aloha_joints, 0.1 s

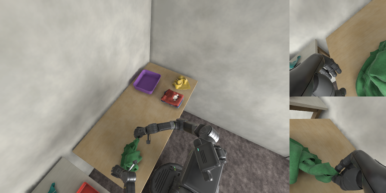R joints 35 23 -42 112 23 -82 30, 476 -69 149, 8 3 -100, 93 35 8, 0, tips 16 43 124, 21 56 126, 3 44 124, -13 47 121, -28 49 109. L joints 42 53 -57 118 28 -73 61, 459 221 122, 5 -1 -100, -100 -2 -5, 35, tips 14 -21 124, 22 -72 126, 4 -71 125, -12 -71 122, -28 -73 110. Torso joints 347. Base. Camera 178 327 1383, 30 -52 -80, -86 -51 0
[0.730, 0.929, -1.002, 2.066, 0.491, -1.270, 1.060, 0.37, 0.014, -0.021, 0.124, 0.022, -0.072, 0.126, 0.004, -0.071, 0.125, -0.012, -0.071, 0.122, -0.028, -0.073, 0.110, 0.616, 0.409, -0.737, 1.958, 0.399, -1.440, 0.525, 0.00, 0.016, 0.043, 0.124, 0.021, 0.056, 0.126, 0.003, 0.044, 0.124, -0.013, 0.047, 0.121, -0.028, 0.049, 0.109, 0.347, 0.000, 0.000, 0.000]

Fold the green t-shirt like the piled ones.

[0.711, 0.875, -0.997, 2.056, 0.419, -1.391, 1.185, 0.36, 0.014, -0.022, 0.124, 0.022, -0.072, 0.126, 0.004, -0.071, 0.125, -0.012, -0.072, 0.122, -0.028, -0.074, 0.110, 0.616, 0.409, -0.736, 1.958, 0.399, -1.439, 0.525, 0.00, 0.019, 0.075, 0.107, 0.019, 0.034, 0.116, 0.005, 0.038, 0.120, -0.013, 0.047, 0.121, -0.028, 0.049, 0.109, 0.347, 0.000, 0.000, 0.000]
